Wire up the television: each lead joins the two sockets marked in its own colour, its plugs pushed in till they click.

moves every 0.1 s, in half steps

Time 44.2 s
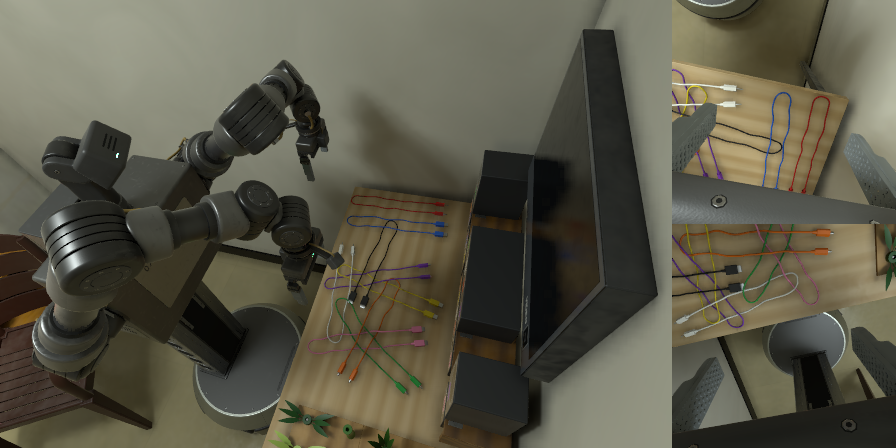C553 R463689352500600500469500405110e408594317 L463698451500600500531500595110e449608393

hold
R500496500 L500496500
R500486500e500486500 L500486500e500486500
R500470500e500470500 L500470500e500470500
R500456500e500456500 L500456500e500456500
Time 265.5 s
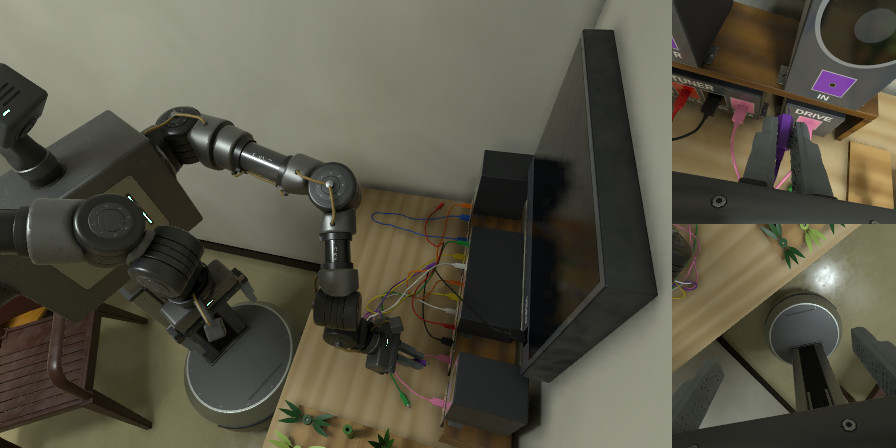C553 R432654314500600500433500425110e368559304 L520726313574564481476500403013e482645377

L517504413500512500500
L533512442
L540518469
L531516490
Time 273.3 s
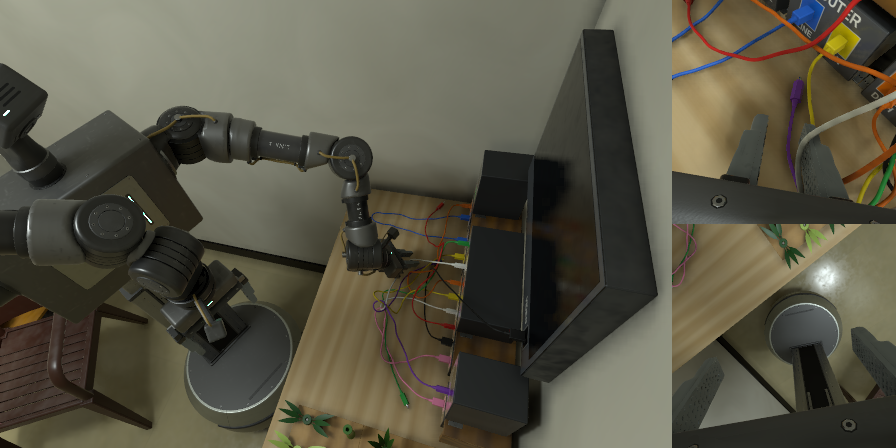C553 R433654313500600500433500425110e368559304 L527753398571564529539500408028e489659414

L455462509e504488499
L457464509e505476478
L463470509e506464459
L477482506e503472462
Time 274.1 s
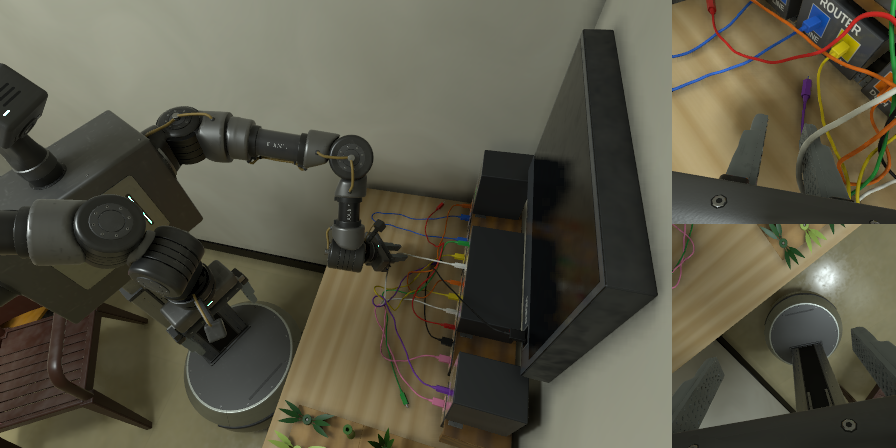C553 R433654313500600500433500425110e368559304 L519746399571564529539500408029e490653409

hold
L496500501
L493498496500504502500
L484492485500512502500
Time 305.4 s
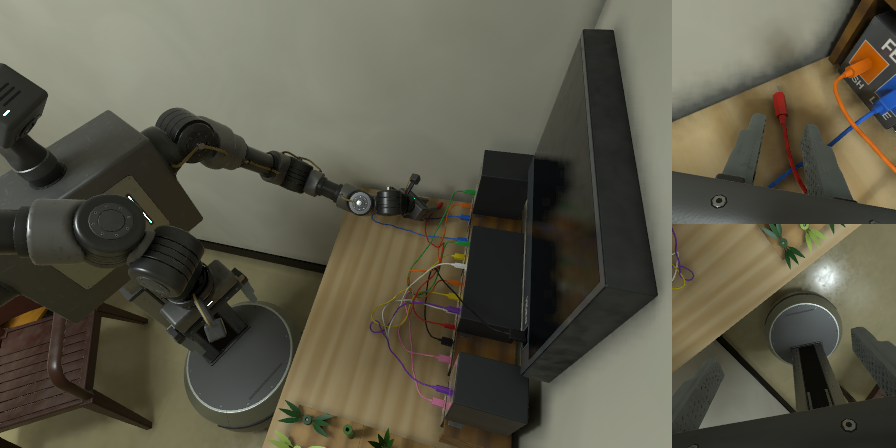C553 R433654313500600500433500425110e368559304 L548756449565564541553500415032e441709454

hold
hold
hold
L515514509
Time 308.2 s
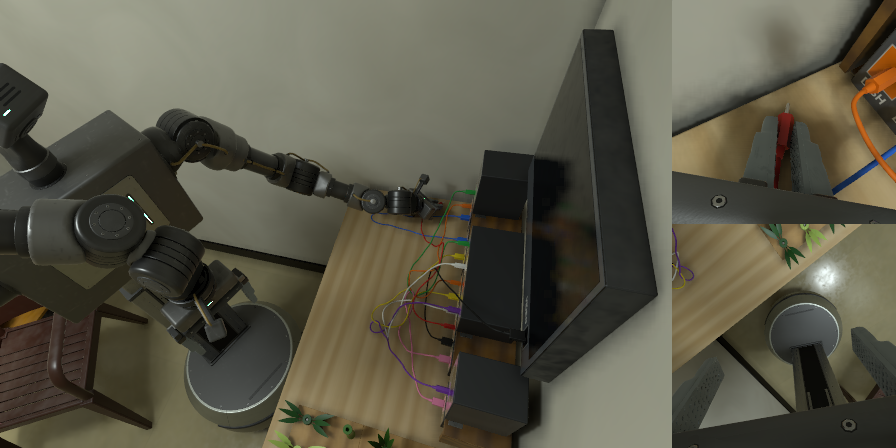C553 R433654313500600500433500425110e368559304 L555762454565565540552500415013e446708450

L424424468502516500500
L412420462500520500500
L413420458500524500500
L419426440500528500500e437496553
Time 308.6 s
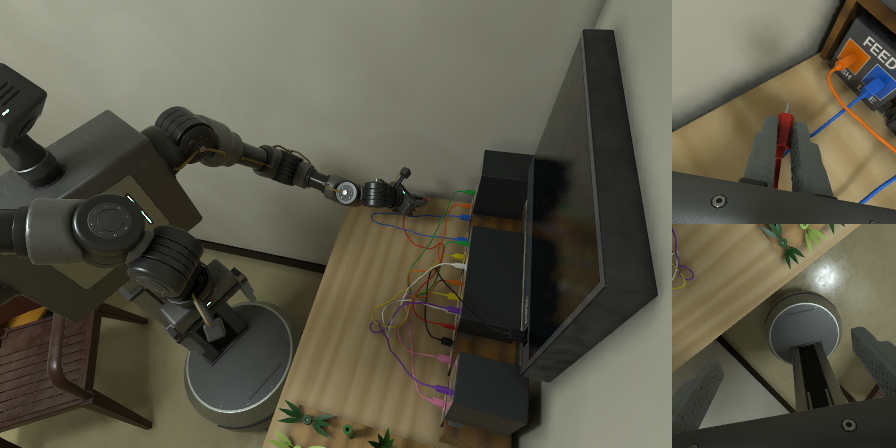C553 R432654314500600500433500425110e368559304 L539747447570564532541500409013e432709464

L431432422500532500500e452500533
L440440402500536500500e464506513
L449444389500540500500
L456448383500542500500
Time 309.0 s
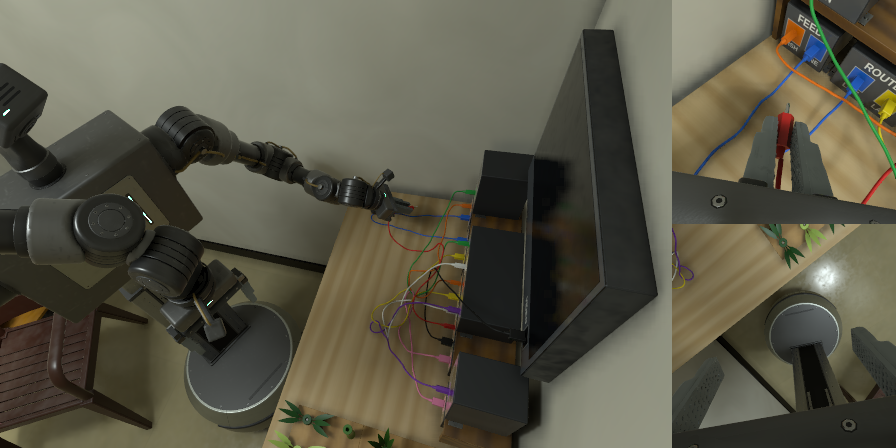C553 R432654314500600500433500425110e368559304 L527735430575564515519500402013e425709468

L462448380500542500500
L471450377500538500500e485550415
L481450375500534500500e493558380
L493454374498532500500e506554360
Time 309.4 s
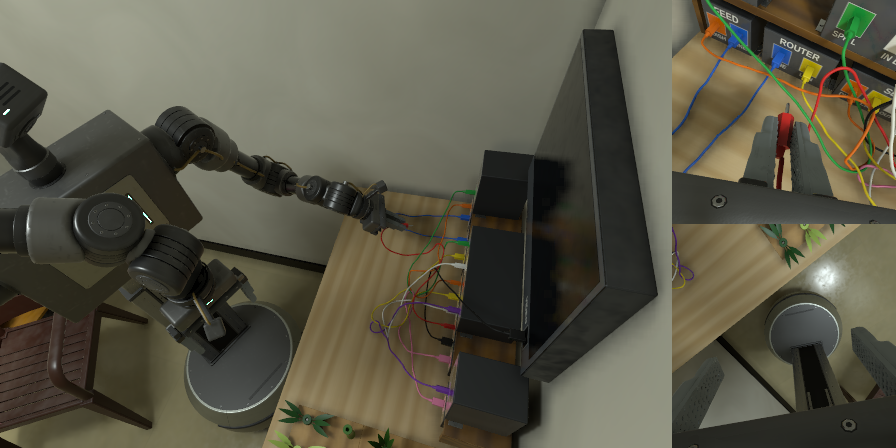C553 R432654314500600500433500425110e368559304 L521727410576564498497501400013e422717454

L503454373500530500500e520538357
L512456375500526500500e531524358
L520460375498524500500e541508374
L541470391498520500500e567488423
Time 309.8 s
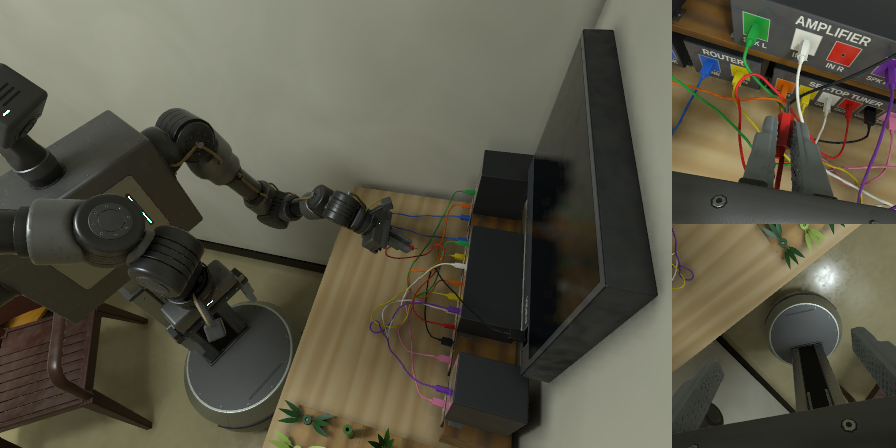C553 R432654313500600500433500425110e368559304 L522718386575564483478500402013e428722429

L565484405500514500500e585468462
L585498427500508500500e591460485
L593512442e586456491
L579532460e567462506
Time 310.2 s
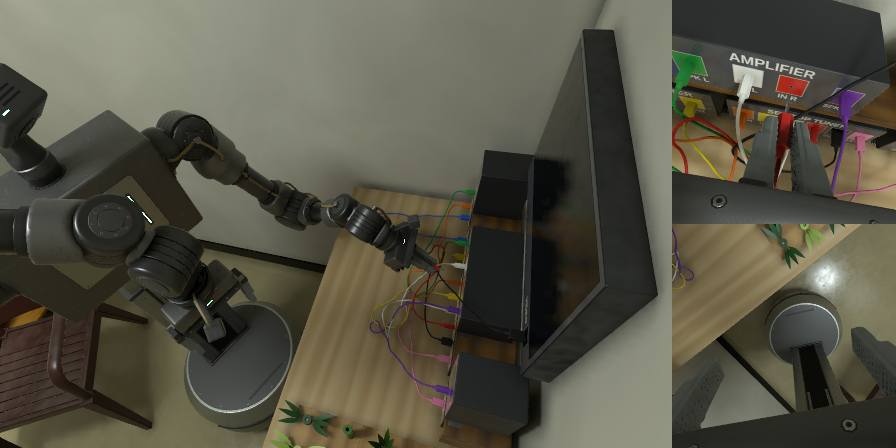C553 R432654313500600500433500425110e368559304 L535715368573564477470500405013e445715424

L557550473e542472512
L532560488e517486520
L514558499
L503540503
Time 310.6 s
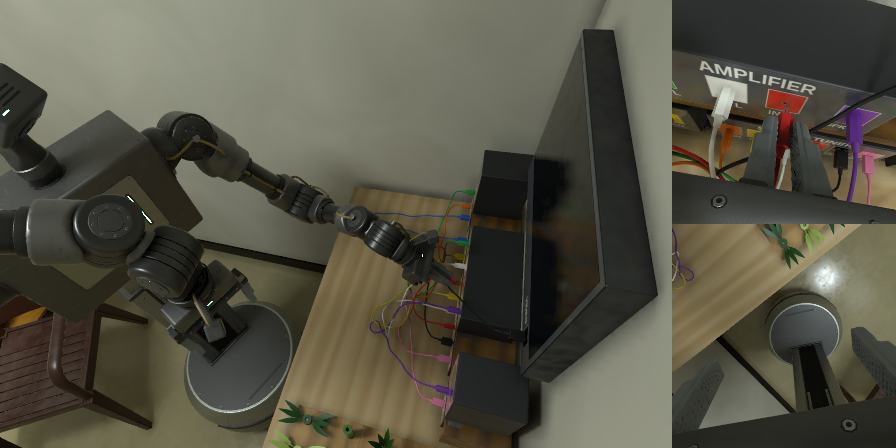C553 R432654313500600500433500425110e368559304 L546726363573564477470500405013e451711426

hold
hold
hold
L510500498
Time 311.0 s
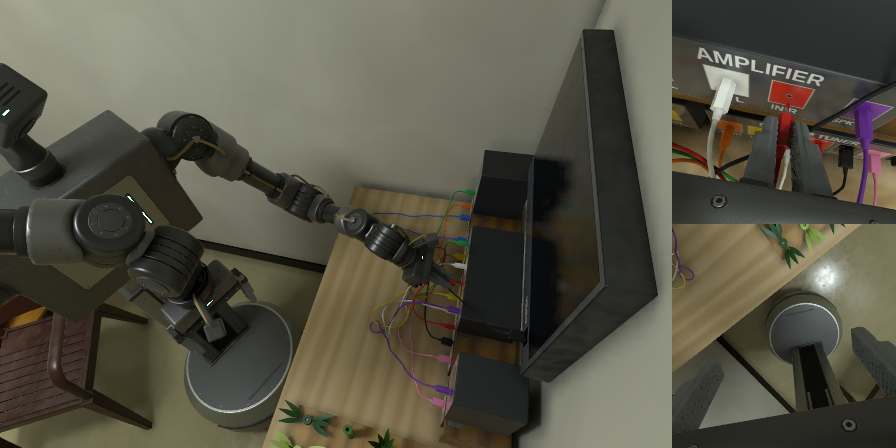C553 R432654313500600500433500425110e368559304 L546728363573564477470500405013e450711427

L519498493
L525498492
L523500492
L515500494
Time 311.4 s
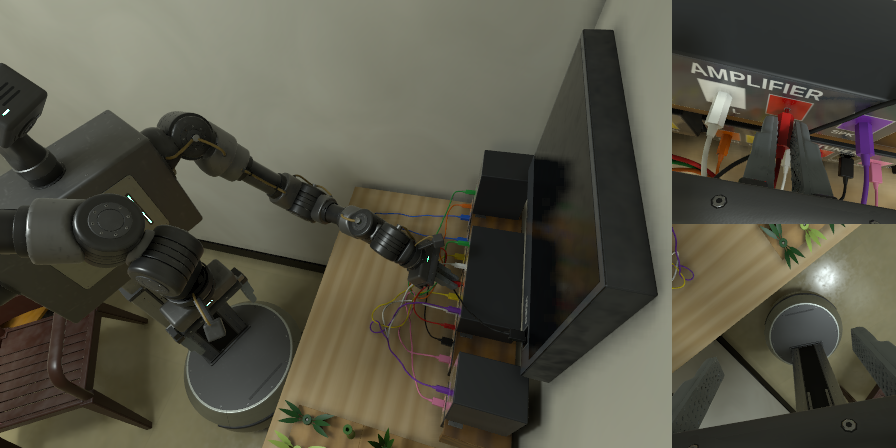C553 R432654314500600500433500425110e368559304 L549728362573564477470500405013e453710425

hold
L506500499
hold
hold
L514500497
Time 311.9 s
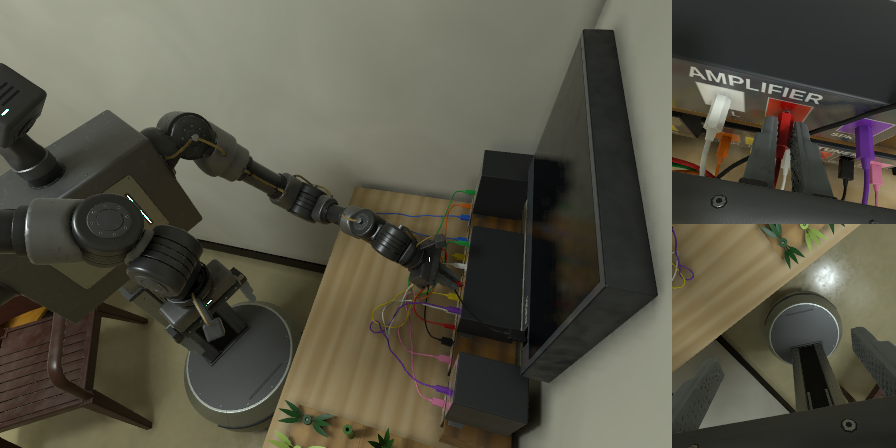C553 R432654314500600500433500425110e368559304 L550728362573565477470500405013e453710425

L521500493
L525500492
L525500492
L525500492
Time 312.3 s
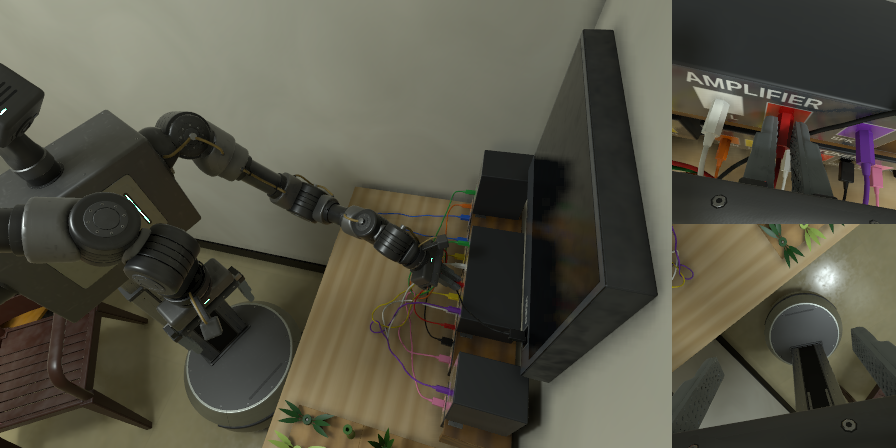C553 R431654314501600500433500425110e368559304 L551728361572565478470500405013e455709424

L523500494
L516500496
L506500499
L500500500
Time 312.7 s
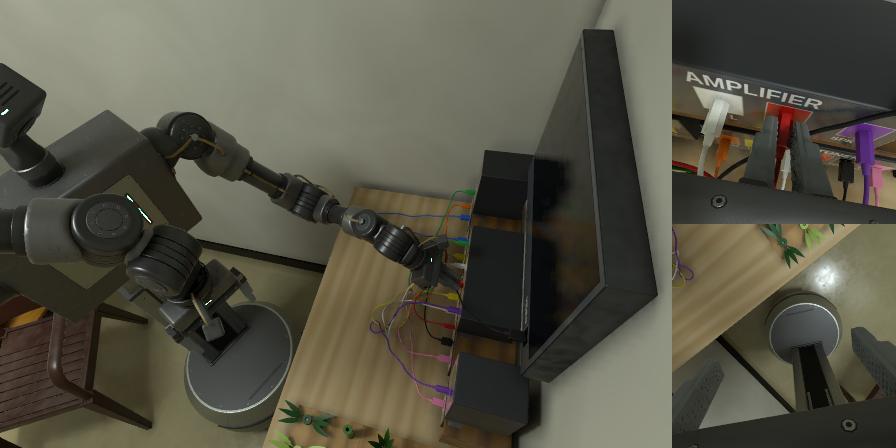C553 R432654314500600500433500425110e368559304 L551728361573565477470500405013e454709424

L496500501
hold
hold
L496498499500500500523
hold
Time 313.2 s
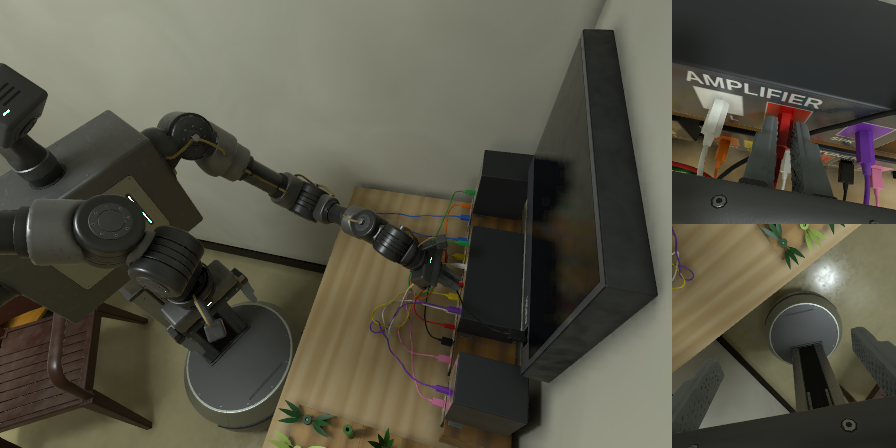C553 R433654313500600500433500425110e368559304 L551728361573564477470500405013e454709425

hold
hold
hold
L500500500
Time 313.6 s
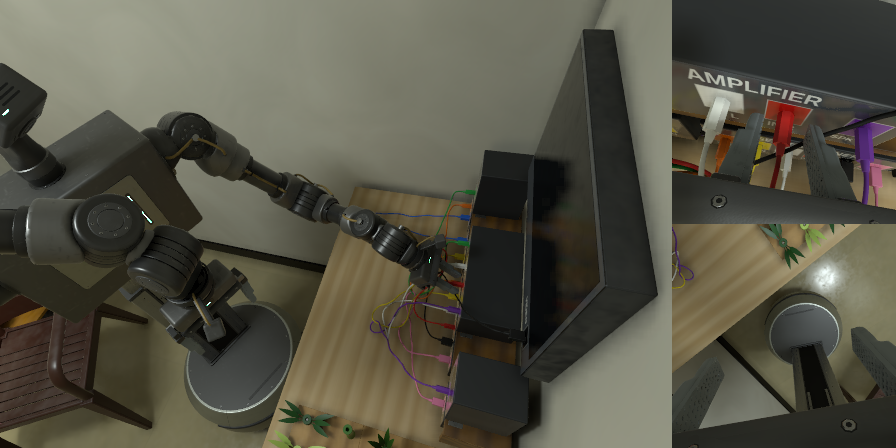C553 R432654314500600500433500425110e368559304 L550728362573564477470500405036e454709425

L498498500
L481482507e485510500
L458464515
L432456532
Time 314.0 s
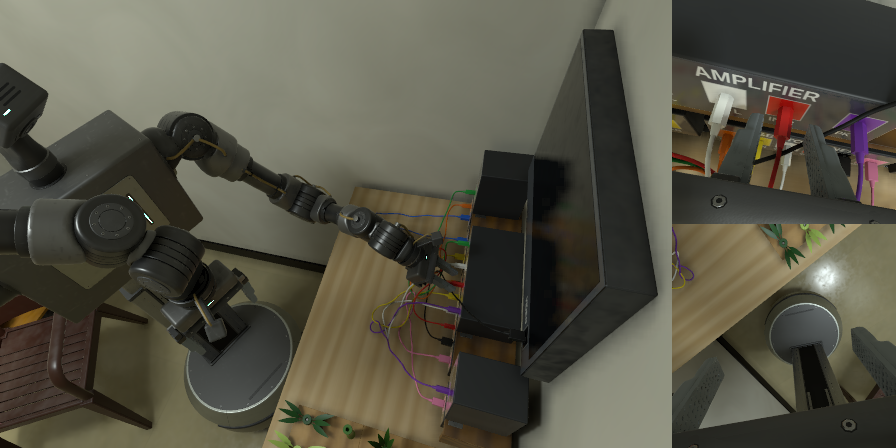C553 R433654313500600500433500425110e368559304 L548726362573564477470500405036e451711426

L419456547
L428468576500496500500e426542508
L449482601500490500500e421542497
L479498621500484502500
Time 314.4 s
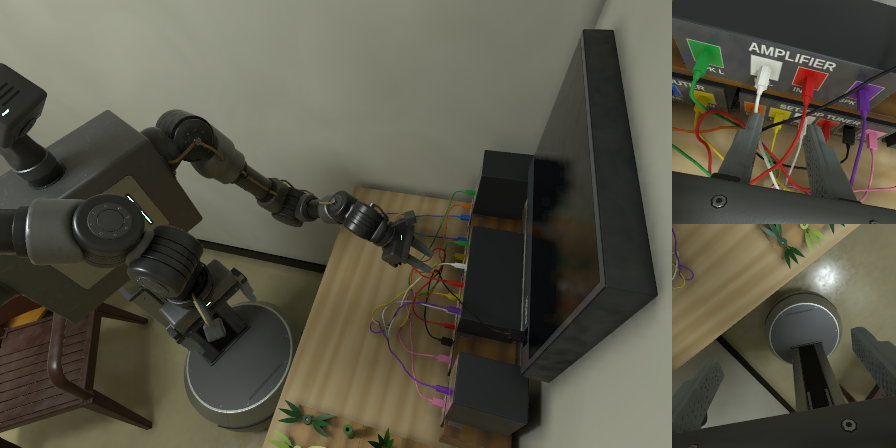C553 R432654314500600500433500425110e368559304 L533718376574564478472500404036e438718428

L501506628500482502500
L512508631500482500500
L514508630502480500500e478508501
L514506630502480500500e489502505
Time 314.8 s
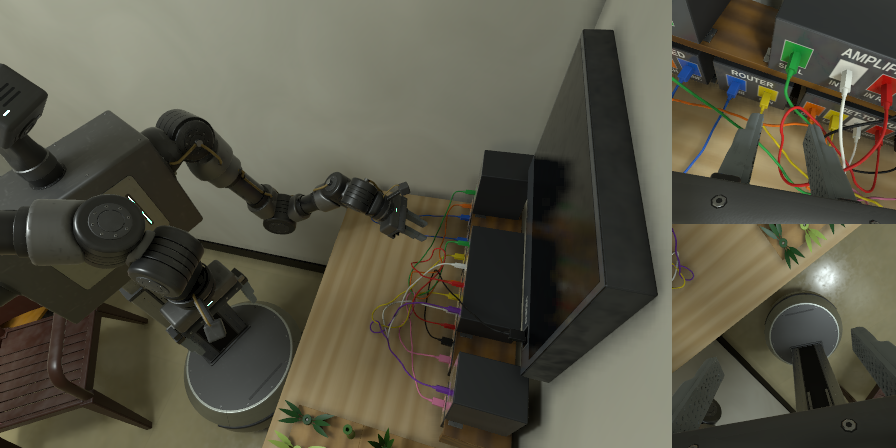C553 R433654313500600500433500425110e368559304 L534719401576564487484500401036e430722426

L513506627500480500500
L510504607500484500500
L508502581500488500500
L505500546
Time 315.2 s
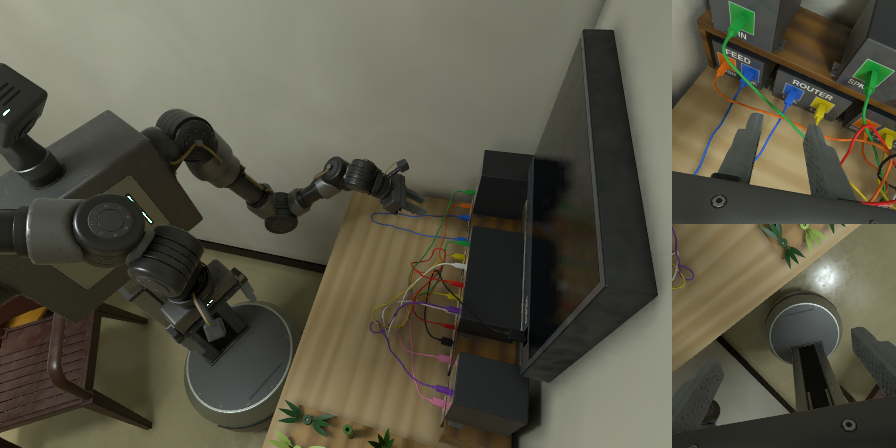C553 R432654314500600500433500425110e368559304 L536720420577564495493500400036e430722427

hold
hold
hold
hold
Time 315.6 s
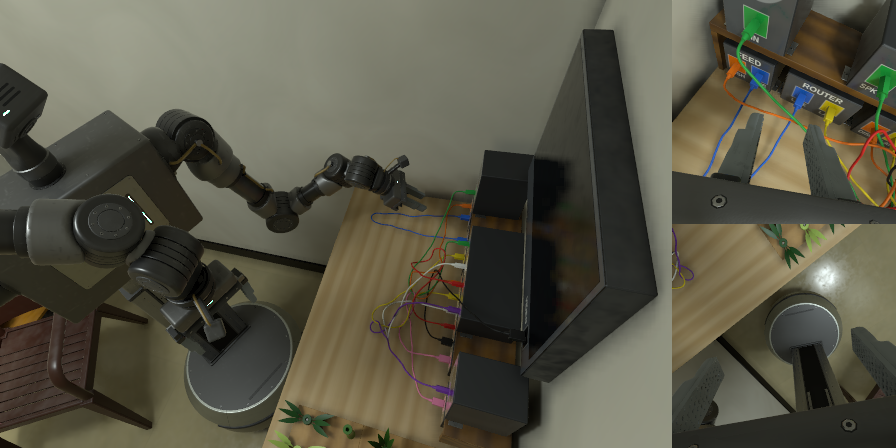C553 R432654313500600500433500425110e368559304 L537720424577564496495500400036e431721428

hold
hold
hold
hold
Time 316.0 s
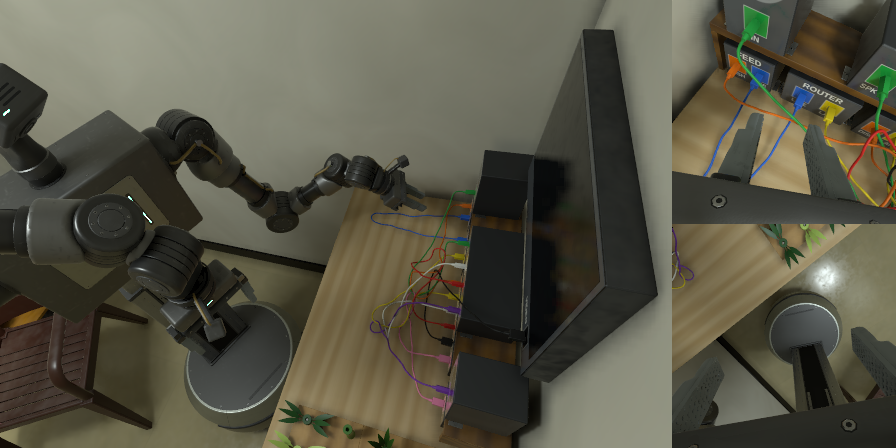C553 R432654314500600500433500425110e368559304 L537720424577564496495500400036e431721428

hold
hold
hold
hold
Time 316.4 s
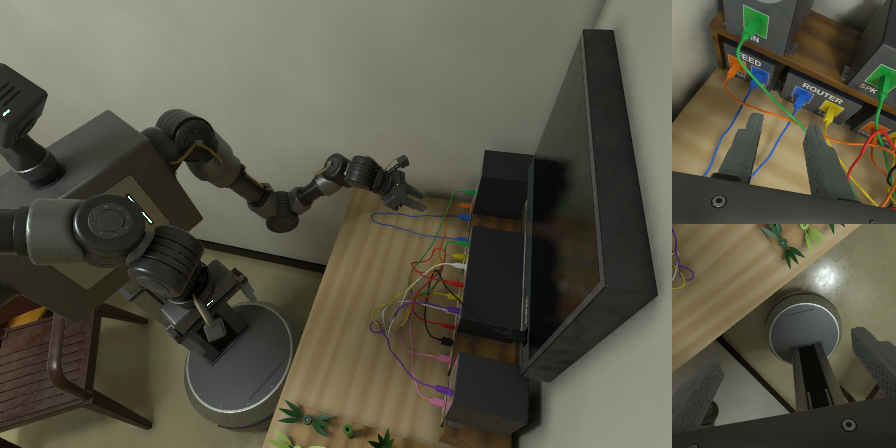C553 R432654313500600500433500425110e368559304 L537720424577564496495500400036e431721428

done
